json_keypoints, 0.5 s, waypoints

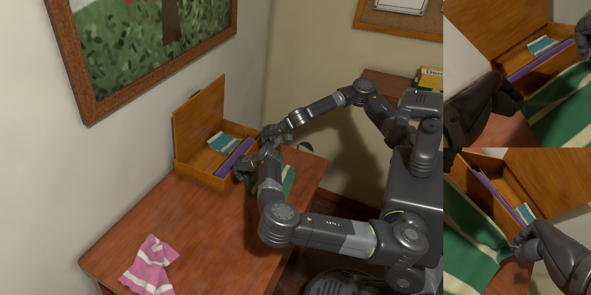R 596 -212 77, 9 -11 -99, 98 17 7, 0, tips 15 38 124, 21 51 126, 4 48 125, -12 47 122, -28 49 110. L 599 3 91, 4 -20 -98, -99 15 -7, 0, tips 15 -35 124, 21 -47 124, 4 -45 125, -13 -47 121, -28 -49 109. Camera 237 894 982, 37 -69 -62, -88 -47 0
{"right": {"points": [586.0, -199.6, 195.7, 586.4, -214.0, 76.1, 606.1, -210.6, 77.5], "thumb": [14.9, 38.3, 123.8], "index": [21.4, 50.5, 125.6], "middle": [4.2, 48.4, 124.8], "ring": [-12.2, 47.2, 121.7], "little": [-27.6, 48.8, 109.6]}, "left": {"points": [594.2, 27.2, 208.9, 588.7, 4.3, 90.8, 608.5, 1.4, 92.1], "thumb": [14.7, -34.9, 124.4], "index": [20.6, -47.1, 124.5], "middle": [4.2, -45.0, 124.6], "ring": [-12.5, -46.9, 121.2], "little": [-27.5, -48.9, 109.2]}}

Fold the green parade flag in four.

{"right": {"points": [551.2, -203.6, 201.2, 557.7, -211.0, 81.2, 577.3, -207.5, 83.7], "thumb": [17.5, 57.2, 116.2], "index": [19.7, 37.8, 120.1], "middle": [4.8, 42.8, 122.3], "ring": [-12.2, 47.9, 121.7], "little": [-27.5, 48.8, 109.6]}, "left": {"points": [551.1, 30.2, 216.3, 552.7, 7.3, 98.1, 572.3, 4.1, 100.7], "thumb": [16.6, -52.1, 118.3], "index": [19.8, -38.7, 121.0], "middle": [4.8, -41.7, 123.2], "ring": [-12.5, -47.2, 121.6], "little": [-27.1, -49.3, 109.0]}}
